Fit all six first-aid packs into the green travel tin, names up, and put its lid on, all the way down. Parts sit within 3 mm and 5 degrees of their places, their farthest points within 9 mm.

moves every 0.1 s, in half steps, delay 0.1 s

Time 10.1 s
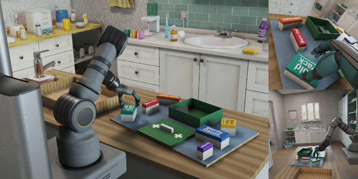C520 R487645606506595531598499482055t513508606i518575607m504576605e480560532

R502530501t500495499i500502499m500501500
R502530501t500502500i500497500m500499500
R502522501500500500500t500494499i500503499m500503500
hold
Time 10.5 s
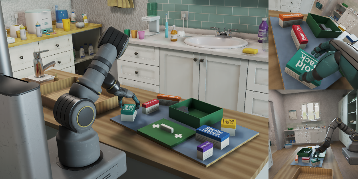C520 R487649606505595531598501482058t513504605i518576606m504575605e481561534

hold
Ri500501500
hold
Rt500502500i500496500m500497500
Rt500504500i500494500m500495500
hold
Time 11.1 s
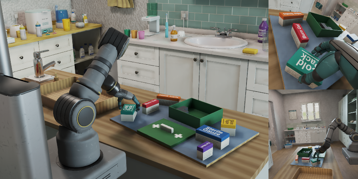C520 R487650606505595531598500482063t513502605i518577605m504577605e481562534

Rt500504500i500494500m500495500
Rt500504500i500494500m500495500
Rt500504500i500499500m500495500
Rt500500499i500499500m500500499
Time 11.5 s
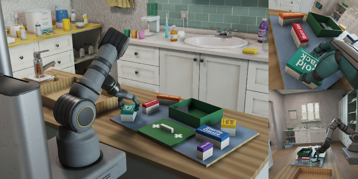C520 R487650606505595531598500482053t513505605i518571605m504571605e481562534

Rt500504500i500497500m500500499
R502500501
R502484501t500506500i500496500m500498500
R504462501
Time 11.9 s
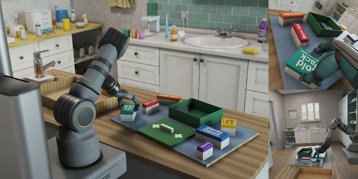C520 R487650606505595531598500482053t513505604i518570605m504571605e481562534

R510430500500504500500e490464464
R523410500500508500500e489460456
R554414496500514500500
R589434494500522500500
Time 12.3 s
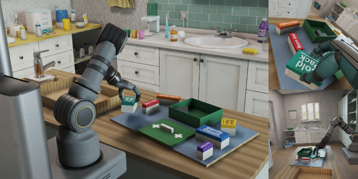C520 R490637605506595531598500479051t513506604i518569605m503571605e480557530

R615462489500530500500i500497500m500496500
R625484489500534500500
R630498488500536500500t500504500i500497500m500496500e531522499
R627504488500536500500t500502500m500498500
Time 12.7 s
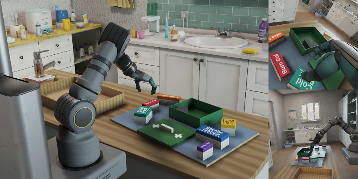C520 R510630603512595529592501462044t513510604i518566605m504568605e482556526

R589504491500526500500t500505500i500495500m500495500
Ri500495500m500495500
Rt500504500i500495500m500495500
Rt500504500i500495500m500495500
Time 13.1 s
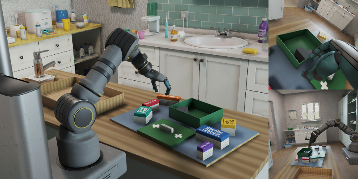C520 R524630602515595527586501449034t513515604i518561605m504563605e487561528

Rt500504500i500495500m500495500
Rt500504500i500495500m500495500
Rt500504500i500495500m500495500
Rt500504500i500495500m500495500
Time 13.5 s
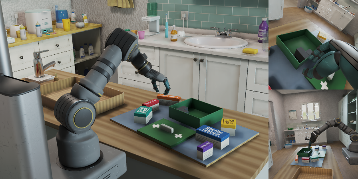C520 R524630602516595528586501449025t513519604i518555605m504557605e487561528

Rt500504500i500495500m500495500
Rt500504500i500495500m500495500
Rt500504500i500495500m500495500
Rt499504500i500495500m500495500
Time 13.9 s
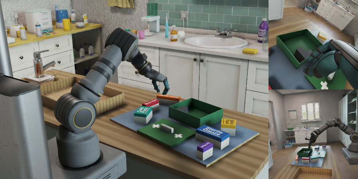C520 R524630602516595528586500449015t513523604i518549605m504551605e487561528

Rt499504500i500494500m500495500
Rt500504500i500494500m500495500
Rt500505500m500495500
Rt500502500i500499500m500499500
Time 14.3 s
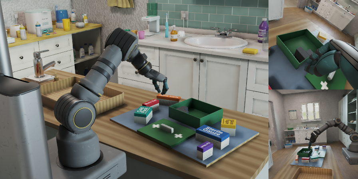C520 R524630602516595528586500449004t513527604i518544606m504545605e487561528

R494506501t500495500i500512500m500510500
R486510499499498502500t500489500i500517501m500515500
R474512497499496502500t500484500i500520500m500517500
R470514496500494500500t500482500i500520500m500517500
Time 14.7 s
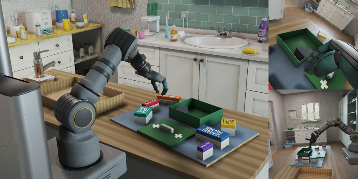C520 R522630601515595527586501449018t513523604i518553606m504554605e487561528

R467516497500492500500t500481500i500521499m500517500
R467516497500492500500t500485500i500516499m500517500
R466516498500492500500i500510499
R467518497500492500500
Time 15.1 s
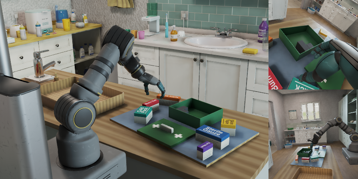C520 R516633600514595528589500453059t513503605i518575605m503574606e485559527

R468518498500492500500
R470520496500492500500
R470524496500492500500
R471526498500492500500
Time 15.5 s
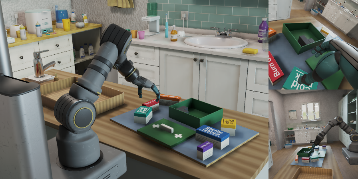C520 R509636599513595529591500458065t513500605i518578605m503578605e483558526

R476528499499492502500
R478530498499492502500
R486534499500494500500
R492534501500496500500e504504501
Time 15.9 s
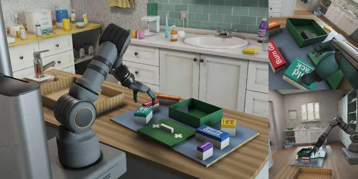C520 R504641598512595529593500463065t513500605i518578605m503578605e483557527

R499526502
hold
R502506501
hold
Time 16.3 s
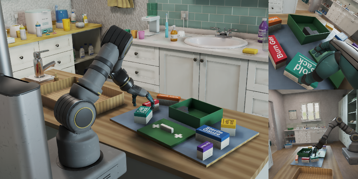C520 R504644598512595530593500464065t513500605i518578605m503578605e484559528

hold
R502510504500498500500
R502518504
R500528503
R502532501
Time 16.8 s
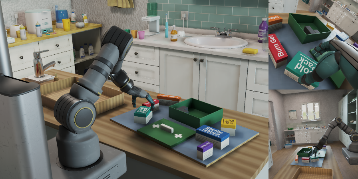C520 R504646599511595530594500465065t513500605i518578605m503578605e484560529

R502530501
R502524501
R502514501
R503508502
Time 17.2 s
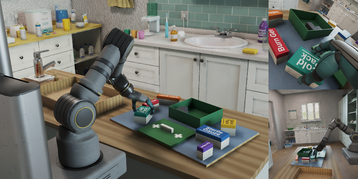C520 R503651598511595530594500465065t513500605i518578605m503578605e485562531

hold
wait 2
R502502501t500502500i500496500m500497500
Rt500505500i500494500m500495500
Ri500494500
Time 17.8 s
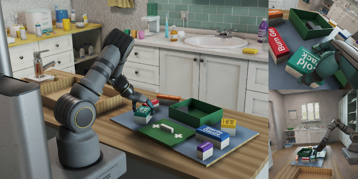C520 R504651599511595530594500465065t513500605i518577605m503578605e485562531

Rt500505500i500494500m500495500
Rt500504500i500494500m500495500
Rt500504500i500499500m500495500
Rt500499500m500495500
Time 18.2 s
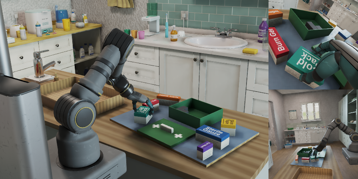C520 R504651598511595530594500465054t513505605i518571605m504572605e485562531

Rt500502500i500498500m500499500
Rt500506500i500495500
hold
R503500502t500507500m500499499
R503486502m500498499
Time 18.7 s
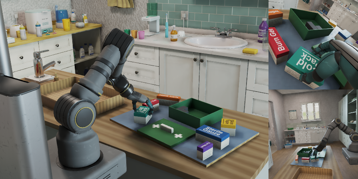C520 R503651598511595530594500465052t513505604i518570605m504571606e485562531

R503466502
R506436502m500498500
R516414502499504502500e482458458
R547414502500512500500e491470463
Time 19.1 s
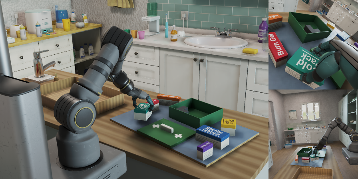C520 R504645599511595530594500465052t512505604i518570605m504570605e484559528

R580432499500520500500e505488474
R607460500500528500500
R618480499500532500500
R622494500500534500500
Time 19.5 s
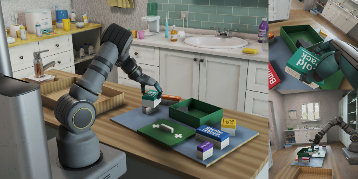C520 R516632598514595528589500455052t512505604i518570605m504570605e485558525

R625502499500534500500
R625506499500534500500
R625508499501532498500
R618510502500530497500
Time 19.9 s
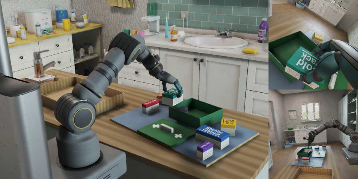C520 R539631598519595524577500436052t512505604i518570605m504570605e491566530

R608516501500526497500
R583524502501518498500
R554528502501510498500
R528520504
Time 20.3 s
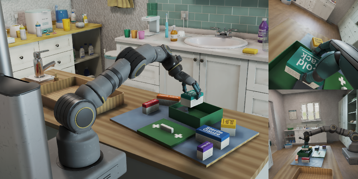C520 R558634597523595520565500424052t512505604i518570605m504570605e494581538

hold
R505504507
hold
hold
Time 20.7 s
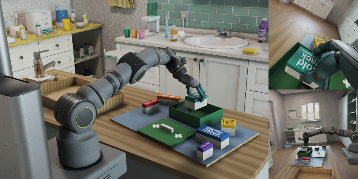C520 R561636597524595520564500423052t512505604i518570605m504570605e495585539

hold
hold
Rt502506500
R505502507
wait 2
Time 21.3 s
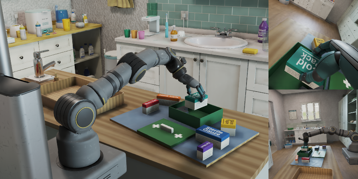C520 R561636598525595520564500423052t513505605i518570605m504570605e495585539

hold
R506504505
R508506503501500498500
R506510502t499506500
R505512504
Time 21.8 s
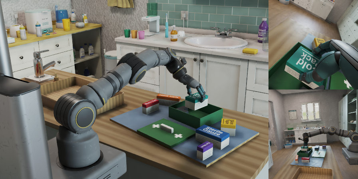C520 R561637598525595521564500423052t514505605i518570605m504570605e495585540

R503520505
R503526505
R502532504e510496490
R502536504
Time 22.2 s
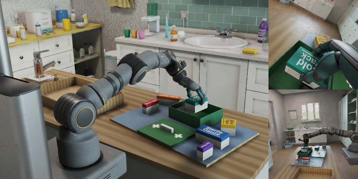C520 R561640597525594521564500423052t513506604i518570605m504570605e495586539

R501538506
R501538506
R501534506
R501530506
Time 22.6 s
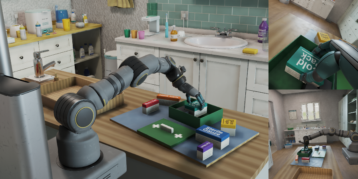C520 R561646598525594521564500423052t513506604i518570605m504570605e496588539

R502522504
R502514504
hold
hold
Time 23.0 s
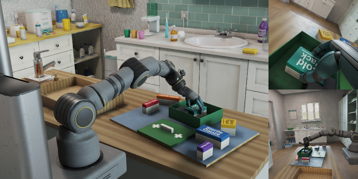C520 R560650598525594521564500423052t513506604i518570605m504570605e496590540

hold
Rt501504500i500497500m500499500
Rt500501500i500499500
R505500504t500499500i500501500m500501500
R505496504t500499500
R505482504t500498500i500502500m500503500
R499466507t500498500i500503500m500503500
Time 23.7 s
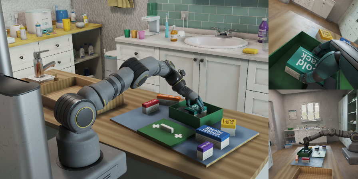C520 R560650598525594521564500423054t513504604i518571605m504571605e496589540

R479450517t500496500i500505500m500505500
R452446531500498500500t500498500i500505500m500504500
R424456545m500503500
R405476555501496498500e471464511
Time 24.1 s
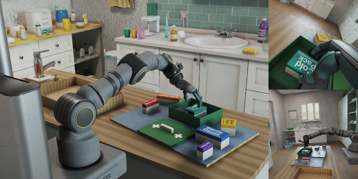C520 R556641600525594521564500424062t513501604i518575605m503576605e494585540

R395492559
R390500561500496500500
R390504561500496500500
R392506560500496500500
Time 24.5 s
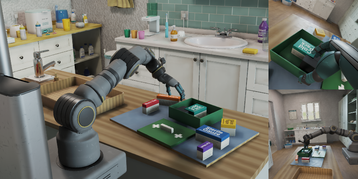C520 R537638609526594522566500425063t512501604i518577605m503577605e488582544

R397516556500496500500
R408528552
R436538539502498501500
R464540523
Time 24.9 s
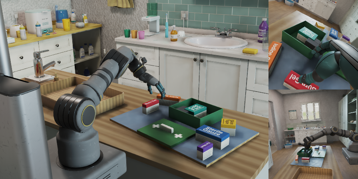C520 R518640619526594523568500426063t512501604i518577605m503577605e478584550

R489528511
hold
hold
hold
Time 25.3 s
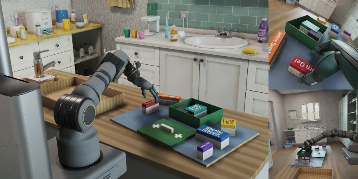C520 R513645621525594524568500427063t512501604i518577605m503577605e476587552

R502514504500498500500t500503500i500497500m500497500e511492493
R500524503t500509500i500491500m500492500
R500532503t500512500i500488500m500488500
R502530504t500512500i500489500m500489500
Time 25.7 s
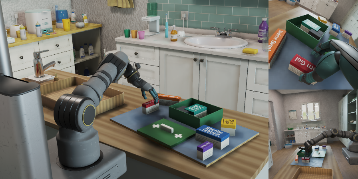C520 R513647621525594524569500427053t513506605i518572605m503572605e477588552

R502522504t500503500i500498500m500499500
Ri500499500m500498500
Rt500499500
Rt500504500i500496500m500497500
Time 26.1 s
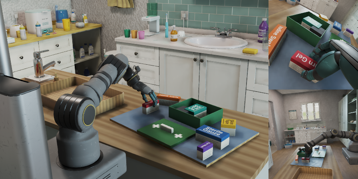C520 R512650621525594524569500427041t513512605i518566605m503566605e477590553

Rt500502500i500498500
Rt500502500
Rt500502500i500498500m500498500
Rt500505500i500495500m500495500
Rm500495500
Rt500505500i500495500m500495500
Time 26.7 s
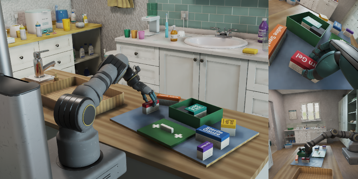C520 R512650621525594524569500427034t513516605i518562605m504562605e477590553

Rt500505500i500495500m500495500
Rt500505500i500495500m500495500
Rt500500499i500499500m500494500
Rt500503499i500498499m500499499
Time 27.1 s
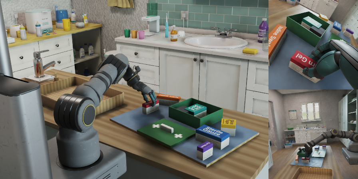C520 R512650621525594524569500427024t513520605i518557606m504557606e477590553

Rt500506499i499497499
R503500505t500508499
R503484505t500507499
R505464504t501505499m500498499
